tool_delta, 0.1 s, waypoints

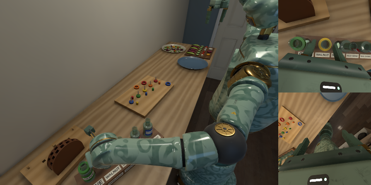R 496 191 1015, 0 100 0, 93 0 36, 110. L -153 522 284, -27 86 42, 85 2 52, 56. Base. Camera 653, -1 61 79, 100 2 0

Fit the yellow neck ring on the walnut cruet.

R500500501500499499500 L500500500501500500500 B500499500
